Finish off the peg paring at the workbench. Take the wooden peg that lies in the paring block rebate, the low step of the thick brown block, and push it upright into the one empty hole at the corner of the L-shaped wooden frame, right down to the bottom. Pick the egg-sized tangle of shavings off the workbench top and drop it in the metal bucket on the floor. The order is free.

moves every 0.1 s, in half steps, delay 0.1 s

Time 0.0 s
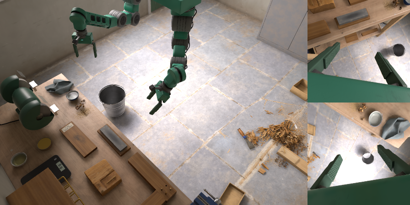C551 R395756545500599484400500505104e437740626 L493775461445582488485505599104e538775547

hold
B500500501
B501499505
B501498510
B502496515
B503495520
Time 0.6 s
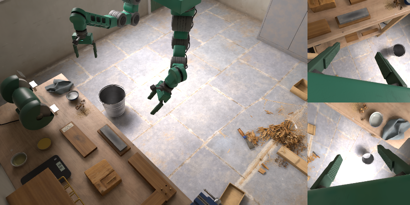C551 R395755543500599484400500503104e436740624 L496775461445582486483505598104e539775548

B504494525
B504494530
B505493534
B506491539
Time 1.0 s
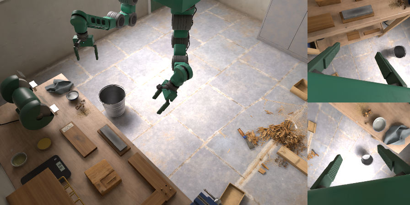C551 R399756536501599484400500495104e433740619 L506775462446582482476505597104e542775553

B506490543
B506489547
B507489552
B509488557
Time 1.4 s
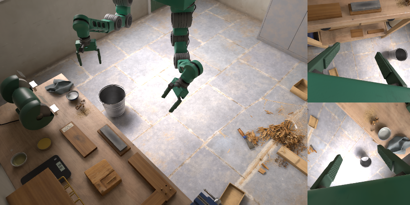C551 R407756525503599485402500482104e429740611 L522775465449582475463505593104e546775560

B509487560
B509486563
B510485567
B511484571
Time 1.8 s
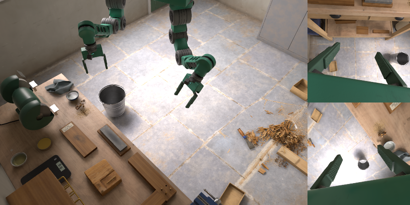C551 R419756510506599486407500464104e425740599 L543775473454582466447505585104e550775571

B511484573
B511484575
B512483578
B512483579
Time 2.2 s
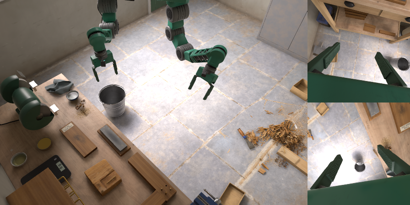C551 R438756496509599487417500444104e424740584 L567775487463582457429505571104e552775584

B513482583
B513481585
B513481585
B513482586
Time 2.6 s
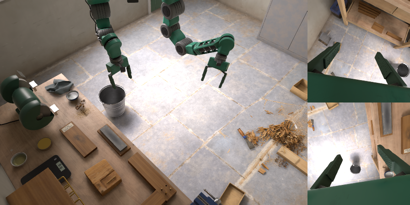C551 R461756486512599490433500426104e426740568 L589774509474582449414505551104e551775600

B513482587
B513481588
B514481588
B514481589
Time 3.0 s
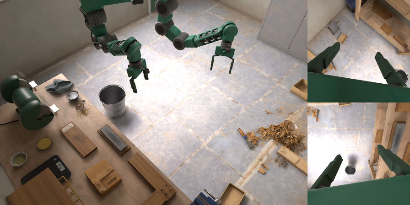C551 R489756482514599493455500411104e434740552 L606774537488582444404505527104e545775615

B513481588
B513481588
B513481587
B513481585
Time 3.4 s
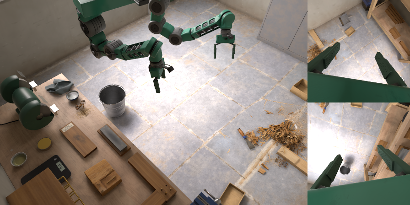C551 R516756485515599497480500402104e445740538 L615775569503582443400505501104e536775628

B513482582
B513482582
B512482581
B512483578
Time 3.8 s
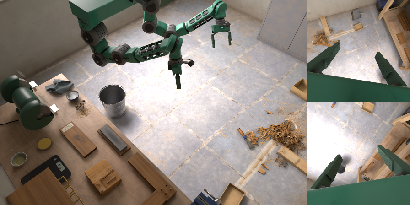C551 R537756493515599500501500400104e455740530 L616775596516582445402505480104e528775636

B511484575
B511484573
B510485569
B510486566
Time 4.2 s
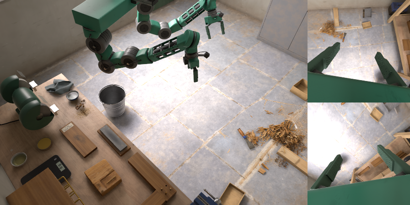C551 R559756508515599504526500404104e472740522 L609774627529582451411505456104e512775644

B509486563
B509487560
B508488555
B508489551
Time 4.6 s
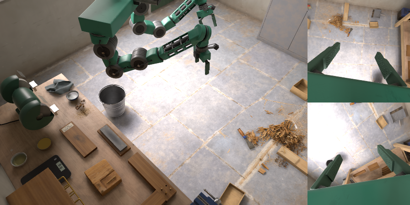C551 R571756520514599507542500409104e481740520 L601775646537582456419505442104e504775646

B507489548
B506490544
B505491538
B505493534
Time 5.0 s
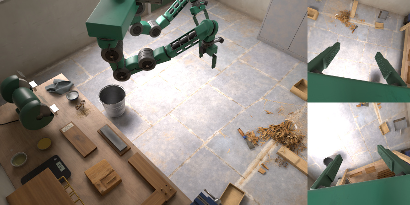C551 R581756533513599509556500417104e492740520 L590775663543582463429505429104e494775648

B504494529
B504495524
B502496520
B501497515
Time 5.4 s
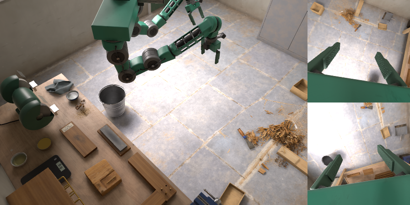C551 R585756541512599510562500422104e497740520 L583775671546582466435505424104e489775648

B500499509
B499500505
hold
hold
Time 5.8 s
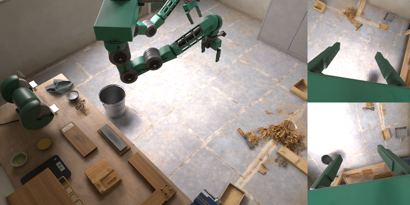C551 R586755544512599510564500423104e498740521 L581775674547582468437505422104e487775648

hold
hold
hold
R500504482498506500460
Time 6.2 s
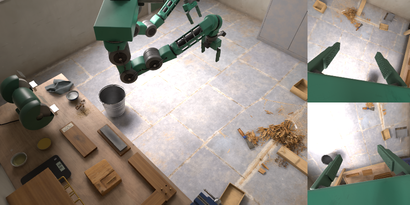C551 R586756544512599510564500423104e498740521 L581775674547582468437505422104e487775648

R500508460498514500460
R501512440498520498460
R500516428496526498500
R502518414494530497500
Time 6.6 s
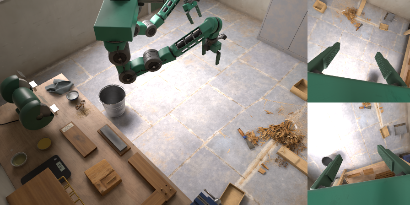C551 R586757535514599508556499417103e496744517 L581775674547582468437505422104e488775648

R501520401494534497460
R501524387492538497460
R500526375492544497460
R499528365490548497465
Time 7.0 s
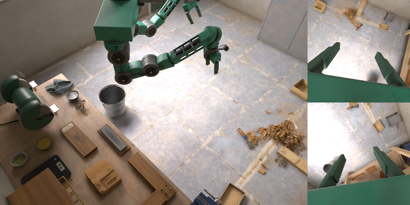C551 R586762513517599499532494405071e494749511 L581775674547582468437505422104e487775648

R493530360491548495500
R486530358491550495500
R477528361491550495500
R467528363489552495500
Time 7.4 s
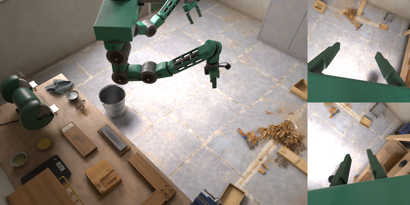C551 R584768484518598487496488401041e492756504 L581775674547582468437505422104e487775648

R459528365489552495500
R447528365489552495500
R440526371489550493500
R431526378489550493500
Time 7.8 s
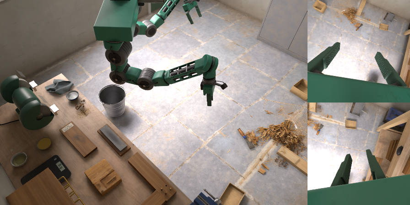C551 R574774455514595474459481411041e488763498 L581775674547582468437505422104e487775648

R423526383487550494500
R416524384487550494500
R412524388489548493500
R410522389489548493500
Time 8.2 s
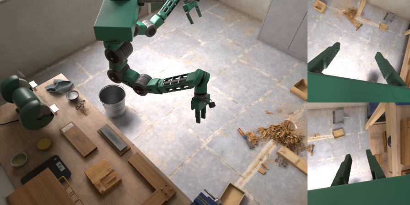C551 R558779431507592462429478433041e481770494 L581775674547582468437505422104e487775648

R408524391487550494500
R407524395487550494500
R399524396487550494500
R394524406485548494500
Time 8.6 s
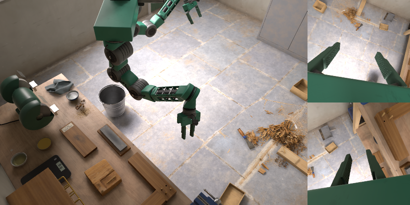C551 R538784408496588454409478464041e476775490 L581775674547582468437505422104e487775648

R387524413485550494500
R380526422485550494500
R377524432483548494500
R372526441483548494500
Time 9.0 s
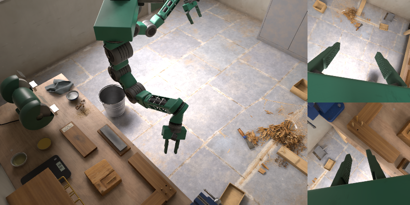C551 R517789392484584449402480497041e472778489 L581775674547582468437505422104e487775648

R369526451483548494500
R366526459482546496500
R365526467482544496500
R372524476482542496500
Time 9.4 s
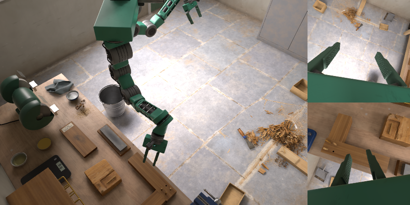C551 R489794381470579446406486532041e465783490 L581775674547582468437505422104e487775648

R382520479484538496500
R397518482486532498500
R411516484488528499500
R427514488490524499500
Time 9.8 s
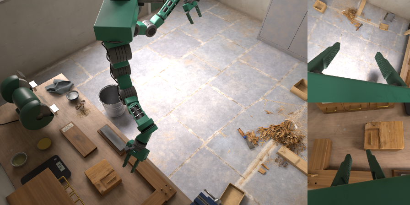C551 R461799376456573448420495560041e459787492 L581775674547582468437505422104e487775648

R437512487492520499500
R453510491494516499500
R464510494494512499500
R480510498496506500500
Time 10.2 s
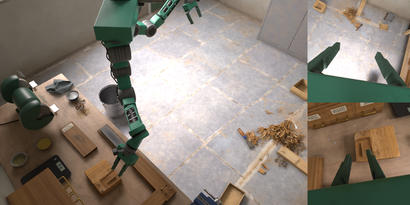C551 R449802373450571451429499571041e458787491 L581775674547582468437505422104e487775648

R490514499
R498514500500502500500
R500512500
R500512500
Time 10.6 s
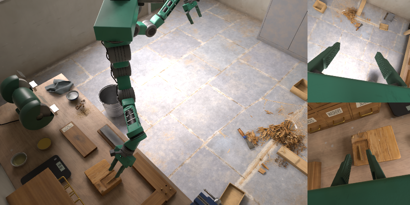C551 R447805373449571451431500573041e457788492 L581775674547582468437505422104e487775648

R500512500
R500508500
hold
hold
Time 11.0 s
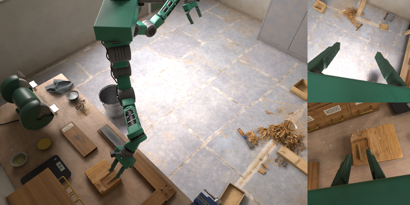C551 R447807373449571451431500573041e457788492 L581775674547582468437505422104e487775648

R500500500500500500476
R498504500
R496510498
R496512498
R496510498
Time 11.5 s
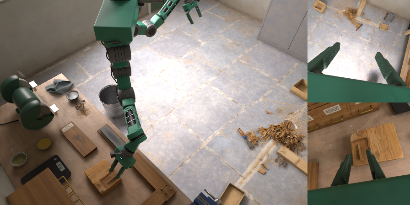C551 R446808373449571451431500573038e457789492 L581775674547582468437505422104e487775648

R496510498
R496512498
R496512498
R496510498
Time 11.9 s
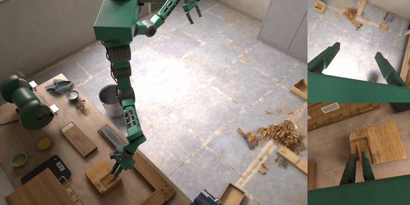C551 R446810372449571451431500573017e457789492 L581775674547582468437505422104e487775648

R496510498
R496510498
R498510500
R500510500
